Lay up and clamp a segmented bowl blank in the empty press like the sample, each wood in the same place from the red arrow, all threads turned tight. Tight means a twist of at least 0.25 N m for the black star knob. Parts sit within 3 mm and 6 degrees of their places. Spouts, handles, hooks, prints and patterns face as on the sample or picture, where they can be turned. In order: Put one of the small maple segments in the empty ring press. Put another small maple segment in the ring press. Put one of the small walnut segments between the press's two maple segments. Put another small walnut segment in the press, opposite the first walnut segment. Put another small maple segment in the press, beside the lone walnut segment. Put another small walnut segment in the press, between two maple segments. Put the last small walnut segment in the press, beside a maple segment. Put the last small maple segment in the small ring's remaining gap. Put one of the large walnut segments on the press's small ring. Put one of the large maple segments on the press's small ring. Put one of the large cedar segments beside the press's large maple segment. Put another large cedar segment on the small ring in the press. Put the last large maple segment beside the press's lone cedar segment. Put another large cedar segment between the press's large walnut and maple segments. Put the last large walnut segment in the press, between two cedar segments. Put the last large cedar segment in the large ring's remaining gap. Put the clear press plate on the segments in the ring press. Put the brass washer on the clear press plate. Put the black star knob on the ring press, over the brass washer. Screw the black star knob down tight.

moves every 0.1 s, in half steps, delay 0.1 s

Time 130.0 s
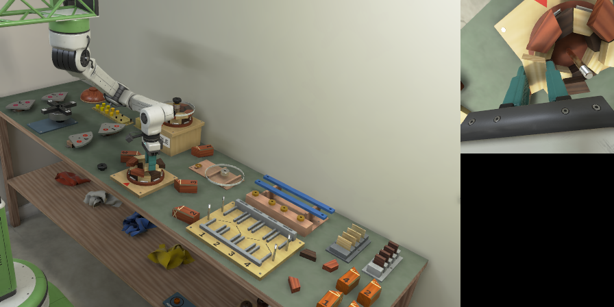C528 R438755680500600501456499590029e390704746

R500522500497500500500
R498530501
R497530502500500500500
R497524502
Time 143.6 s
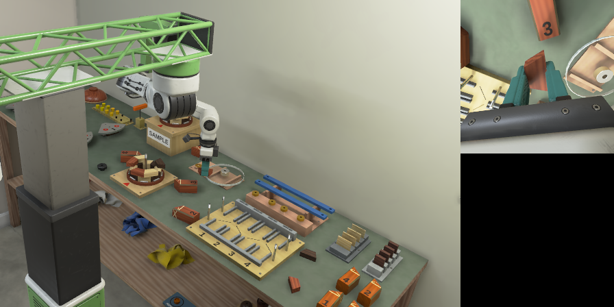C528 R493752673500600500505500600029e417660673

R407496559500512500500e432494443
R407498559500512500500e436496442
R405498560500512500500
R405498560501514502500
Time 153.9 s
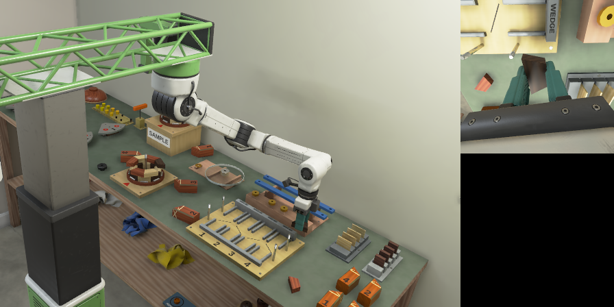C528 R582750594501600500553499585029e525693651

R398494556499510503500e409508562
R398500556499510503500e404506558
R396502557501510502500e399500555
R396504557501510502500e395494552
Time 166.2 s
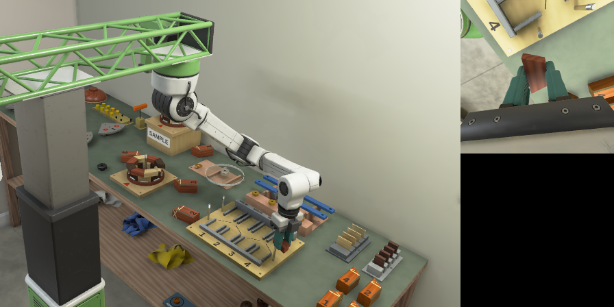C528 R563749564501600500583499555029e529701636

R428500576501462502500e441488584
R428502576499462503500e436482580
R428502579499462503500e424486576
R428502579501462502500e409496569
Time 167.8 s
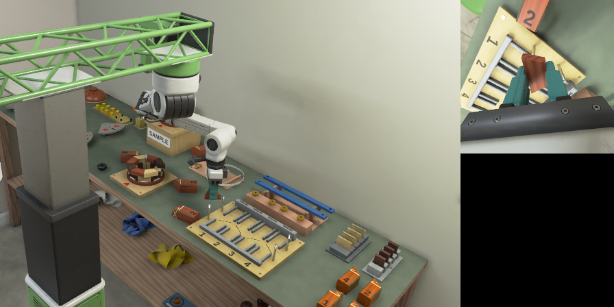C528 R502749628501600500485500599029e437684675

R431500576501462502500e383448457
R428500576501462502500
R430500575500462500500
R430500575500462500500
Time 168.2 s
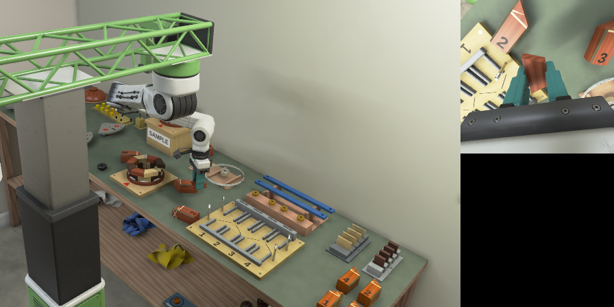C528 R489750643500600500461500592029e412673666

R431502576500462500500
R431502576500462500500
R429500577500462500500
R430500575500462500500
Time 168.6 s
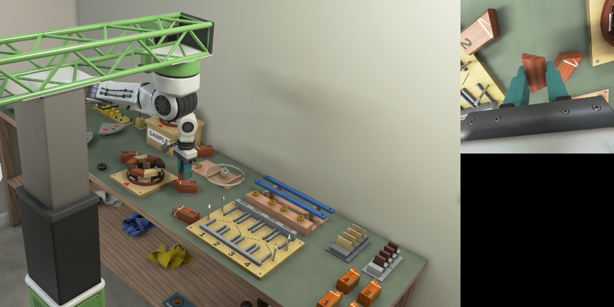C528 R473750661500600500434500575029e396665653

R430500575501462502500
R431504576503462501500
R431506576502462499500e482490474
R435512569500464500500e490500482
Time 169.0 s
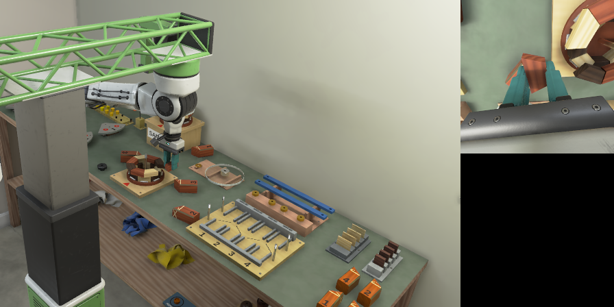C528 R458750677500600500415500553029e389661644

R444516560500468500500e494506487
R462522540500476500500e500516493
R477524523501484502500
R492516510501492502500
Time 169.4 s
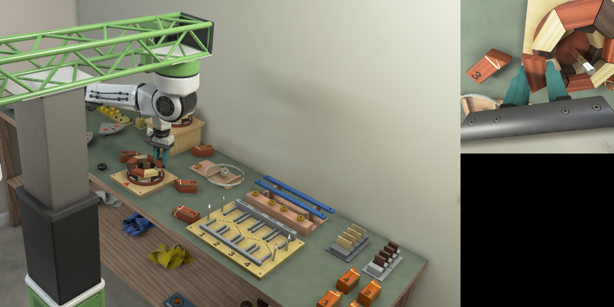C528 R447754688500600499406501534029e388662641

R498504504
hold
hold
hold
R499510498
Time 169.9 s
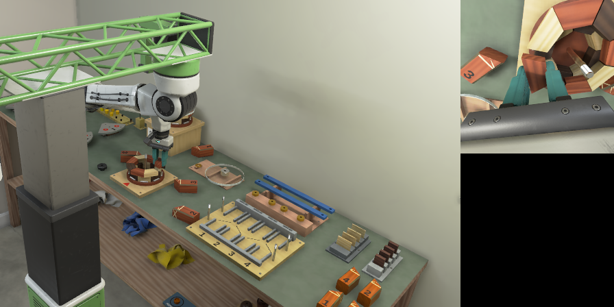C528 R447756689500600500405500532029e388664641

R499522498
R497530499
R498530501
R497524502
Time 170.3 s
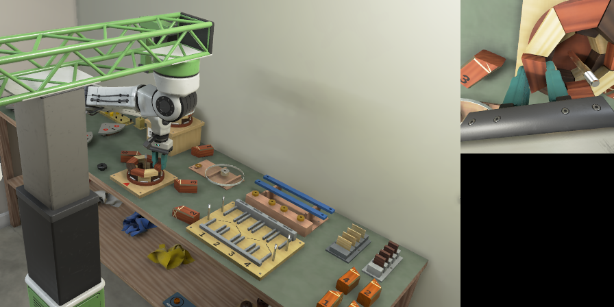C528 R446760689500600500405500532029e389666641

R497516499500500500515
R497508499
hold
hold
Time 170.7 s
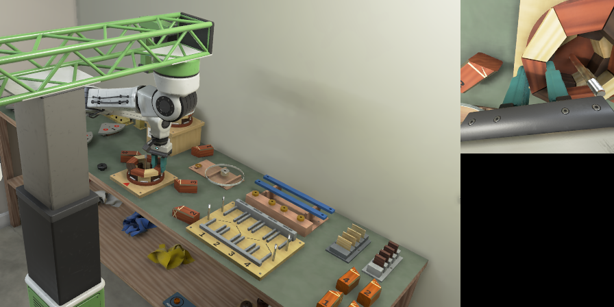C528 R446763689500600500405500532029e389669641

hold
hold
hold
hold
R500484500500500500510
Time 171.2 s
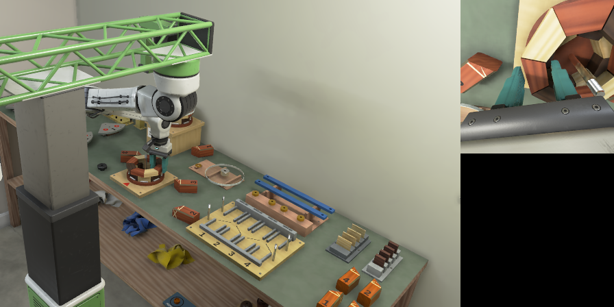C528 R446764689500600500405500532044e389669641

R506466501
R529456507
R556456515500504500500e519480542
R581466522e537492562
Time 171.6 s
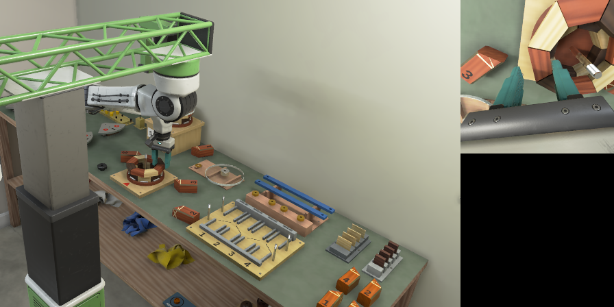C528 R450757690500600500405500533052e389666642

R595480525500506500500e553506570
R603492526e563514574
R604496528500506500500e569516572
R602498529e575518567
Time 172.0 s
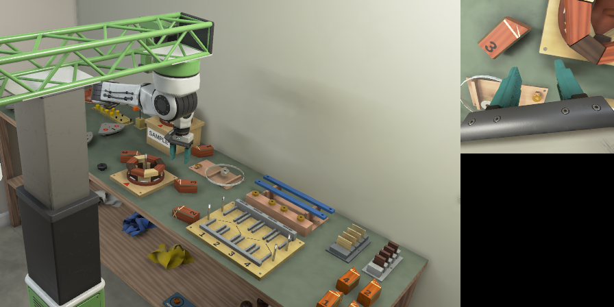C528 R470753696500600500407500536054e400666657

R601498528500504500500e576514562
R603500526502506499500e581512558
R603500526502506499500e585512553
R601500528500506500500e589512548
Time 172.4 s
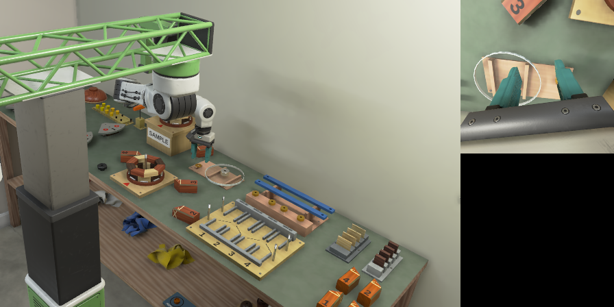C528 R492753702500600500408500540054e416669671

R599504527e589512541
R588510522502504499500e580512532
R574514520502504499500e569512523
R551520514502504499500e550514512
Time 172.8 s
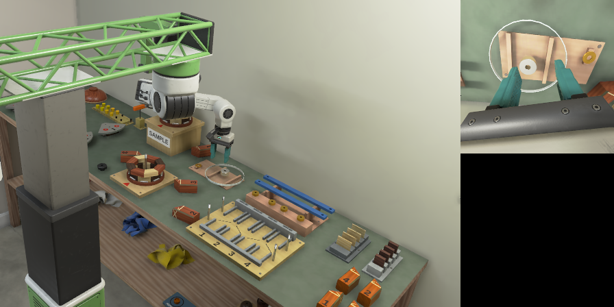C528 R511754707500600500410500543054e435672680

R530522508
hold
R503504501
hold
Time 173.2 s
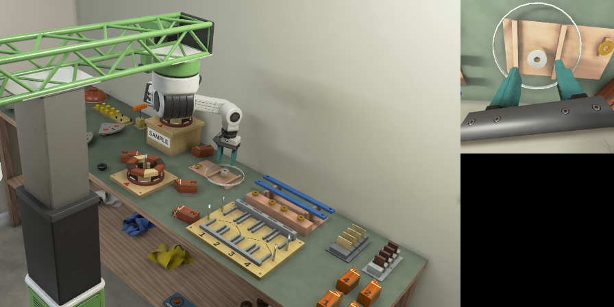C528 R517758709500600500410500544054e443674681

hold
R499516498
R499536498
R499550498
R499552498
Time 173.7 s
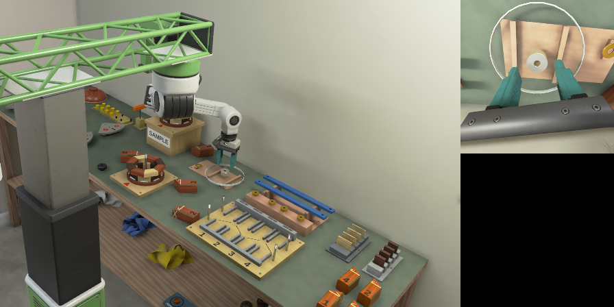C528 R517763709500600500410500544054e444677681

R499544498
R499530498e511512498
R499514498
R500504500500500500500
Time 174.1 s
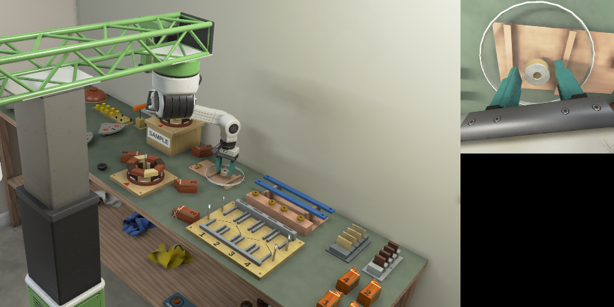C528 R517771708500600500410500544054e446682679

hold
R500500500500500500474
hold
hold
hold
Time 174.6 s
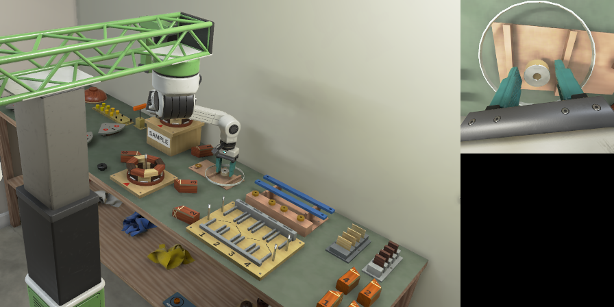C528 R517772708500600500410500544051e446682679

hold
hold
hold
hold
R500482500
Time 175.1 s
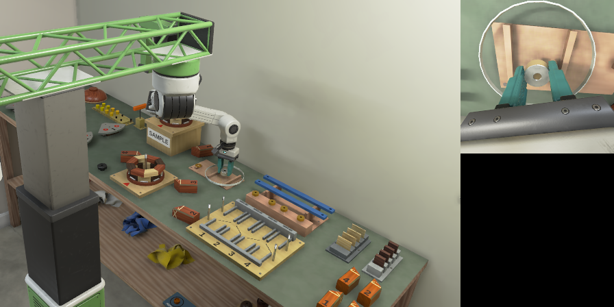C528 R517772708500600500410500544036e446682679

R497460499
R484432499
R468414495e453452506
R441416492e432448496
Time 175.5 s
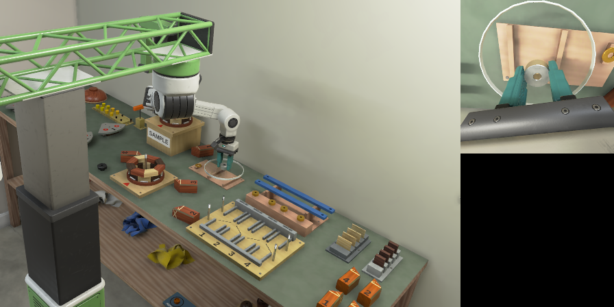C528 R516764708500600500410500544036e443678680

R418430490e415454483
R402450487497498499500e406464470
R393464486
R391472485
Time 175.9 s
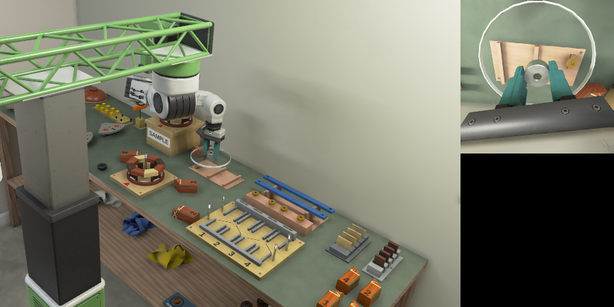C528 R497749706501600500410501543036e426668676

R392474487500498500500
R392476487e419472442
R389476486e424468438
R389478486e429470435
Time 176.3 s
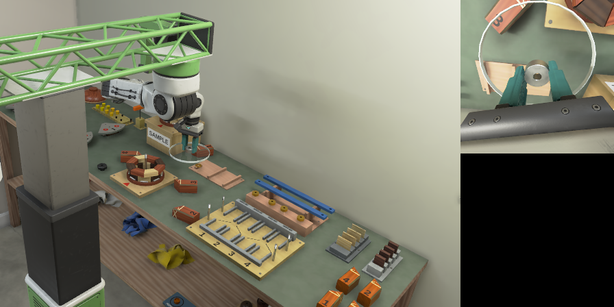C528 R473743703501600500410501543036e406663665

R391478485
R392478487501498502500
R392480487
R402490487498498501500
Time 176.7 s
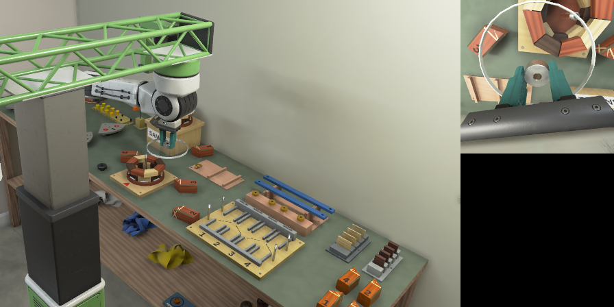C528 R450739700500600500409500542036e392658650

R413498489e468488447
R439508493e481496465
R463514496e490504478
R486512497e496506491
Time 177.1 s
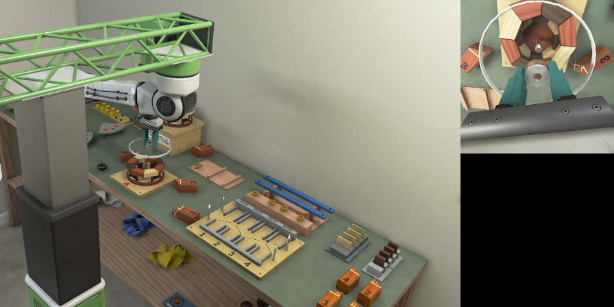C528 R434740698500600500409500541036e385656638

R494504499e499500498
Re500500500
hold
hold
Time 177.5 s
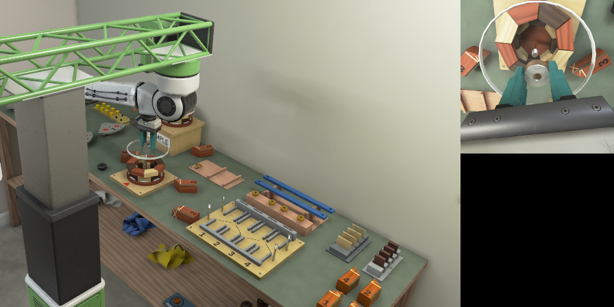C528 R433741698500600500409500541036e384657637

R497502488
R494506480
R493508478502500499500
R494510485
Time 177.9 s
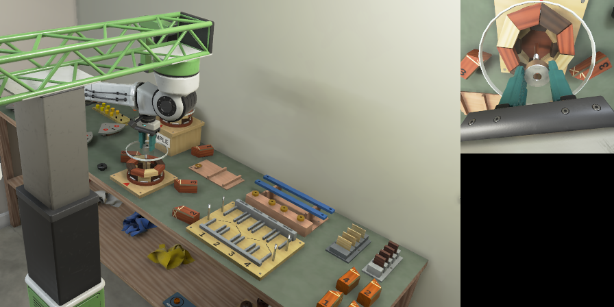C528 R432742696500600500409500541036e383657635

R497512492
R501512497
R500510500e502498506
R500508500e502498506
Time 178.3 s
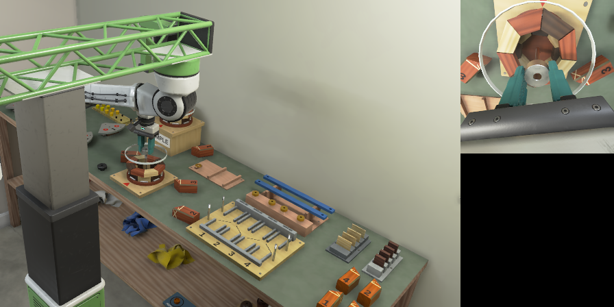C528 R431745694500600500409500541036e383659633

hold
hold
hold
R500510500
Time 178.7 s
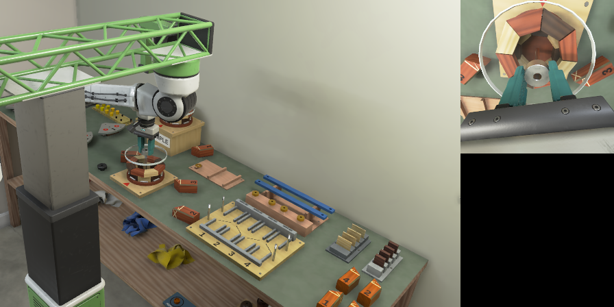C528 R431746694500600500409500541036e383659634

R500524500
R500536500
R499538498
R500532500
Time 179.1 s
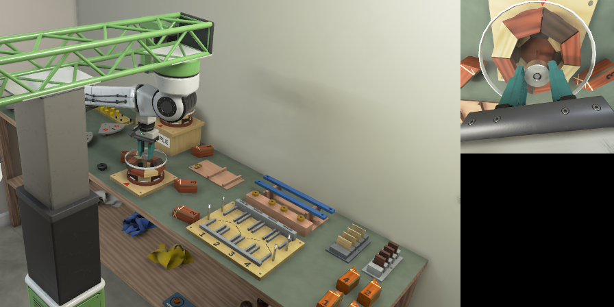C528 R431752694500600500409500541036e384662634

R500524500500500500518
hold
R502504499
hold
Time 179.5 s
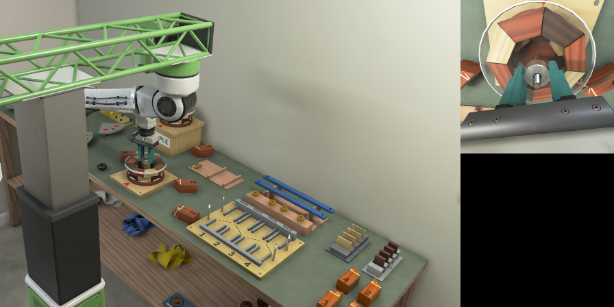C528 R431757694500600500409500541037e385665634

hold
hold
hold
hold
R499484498500500500490
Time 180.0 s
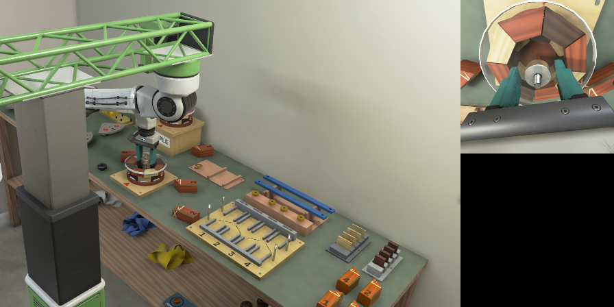C528 R431757694500600500409500541054e385666634

R500464500
R510442508500502500500
R529434517500506500500e503458525
R553450531500510500500
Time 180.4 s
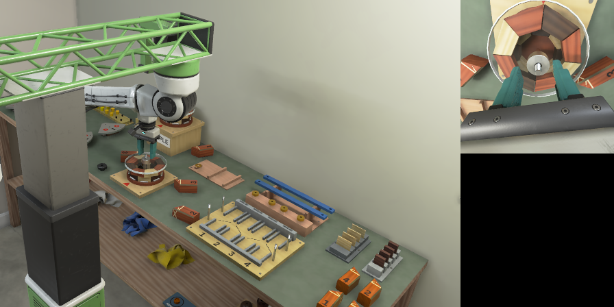C528 R433748695500600500409500542045e384662634

R575476546500512500500
R587502549500512500500
R588516551500512500500e558516581
R586522550500512500500
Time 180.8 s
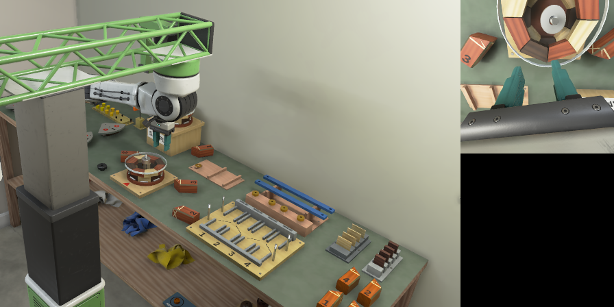C528 R449744704500600500413500550044e391660647

R587524552500512500500
R586526551500512500500
R586526551501512502500
R583530550503512501500e578520558
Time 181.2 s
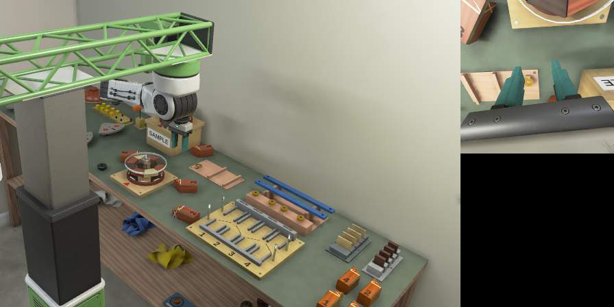C528 R467750716500600499418501557044e405665663

R580532547502510499500e578520551
R569534540502510499500e573524540
R557536534502510499500e564524529
R536534521
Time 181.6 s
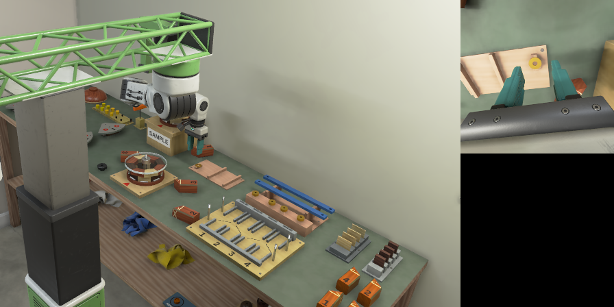C528 R483757725500600500423500564044e422670674

R518528512500504500500
R506516505
hold
hold
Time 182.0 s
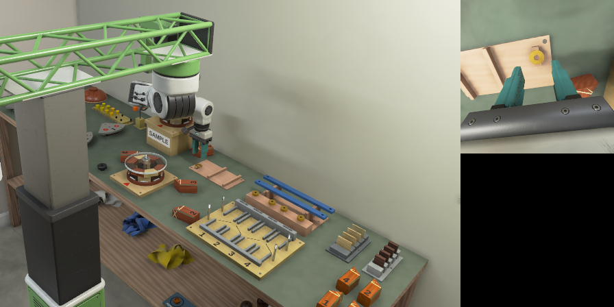C528 R487762727500600499425500566044e429673676

hold
R499516498
R501534497
R501548497
R499552498
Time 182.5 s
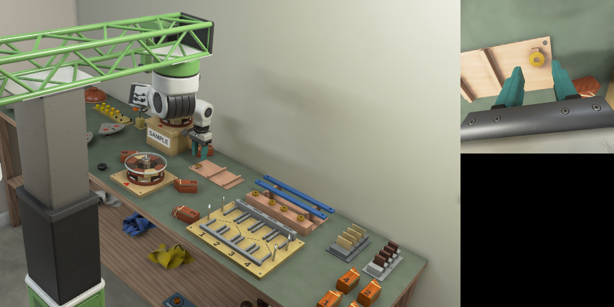C528 R487766727500600500425500566044e430676676

R499544498
R501532497
R502516499
hold
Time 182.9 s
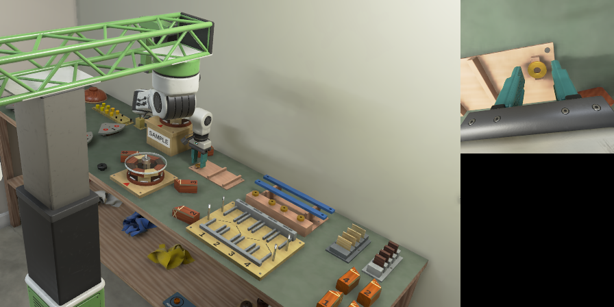C528 R487775727500600499425501566044e433681675

hold
R500498500501500502476
R498500501
hold
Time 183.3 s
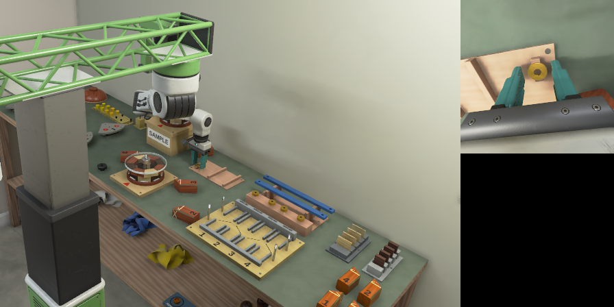C528 R487776727500600500425500566044e433682675

hold
hold
hold
hold
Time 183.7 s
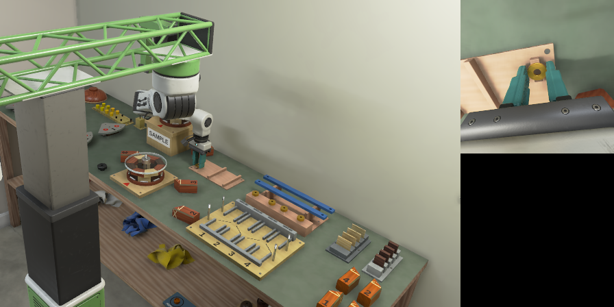C528 R487776727500600500425500566029e434682675

hold
R502484499
R499466498e482474502
R492440496e471460503
R486422490499502498500e458454499
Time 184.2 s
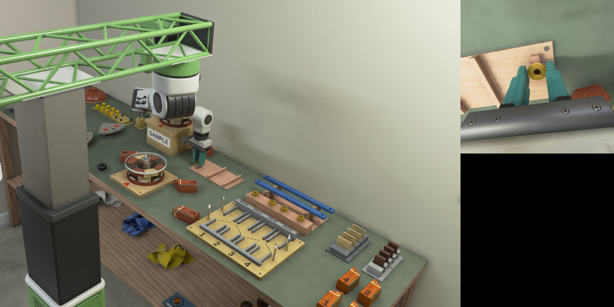C528 R486771727500600500425499566029e432679675

R471414483e444452490
R453418474e433450480
R436432464
R425446457500502500500
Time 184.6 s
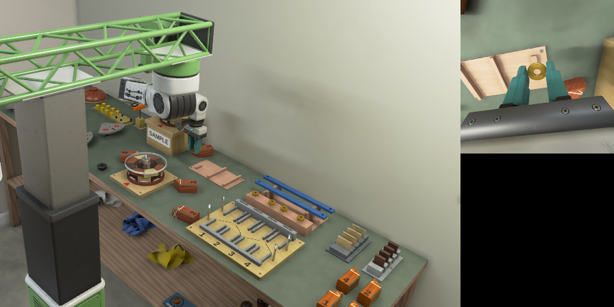C528 R479754723500600501425500566029e421669673

R417460453
R413470451e423470441
R413476451e429468439
R413478451498502501500
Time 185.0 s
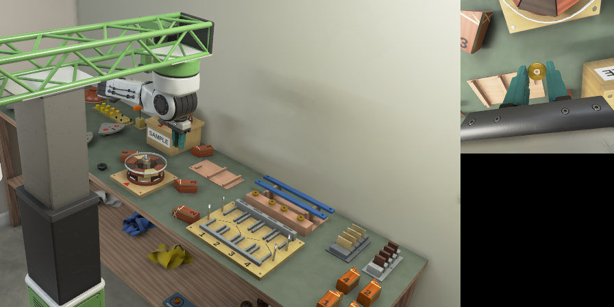C528 R461746712500600501426500567029e403662662

R413480451
R414484452
R423492455
R435500462
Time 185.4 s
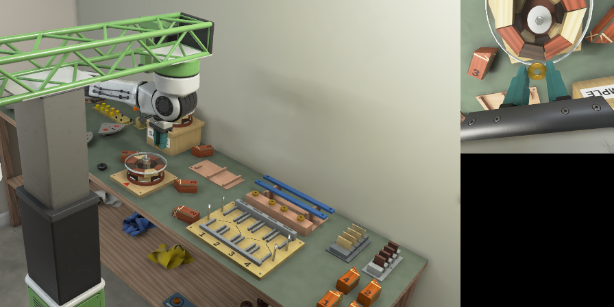C528 R445742703500600501426499568029e390657647

R454510476500502500500e478494461
R473516485
R488512493
R496504498
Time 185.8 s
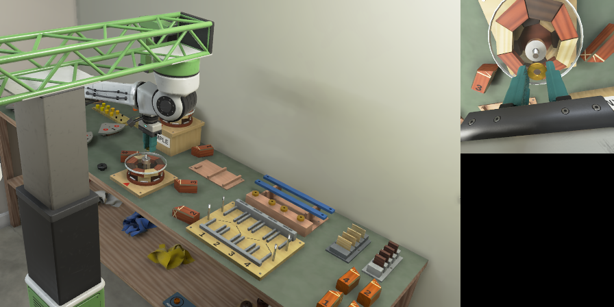C528 R434744697500600501427500568029e385656638

hold
hold
R494504492
R487508485
R486512483
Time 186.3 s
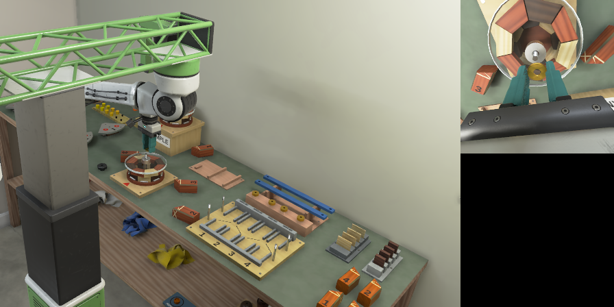C528 R433745697500600501427500568029e384657637

R490514490
R495514493
R498510497
R500510500
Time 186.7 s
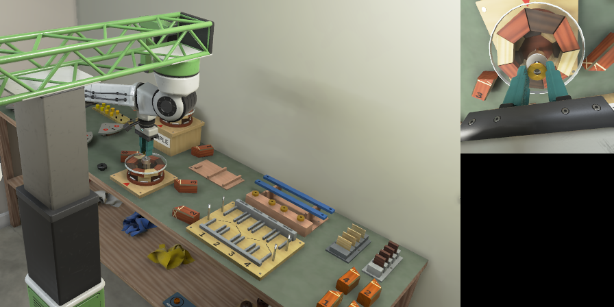C528 R431747694500600501427500568029e383658634

R500510500
hold
R500500500
hold
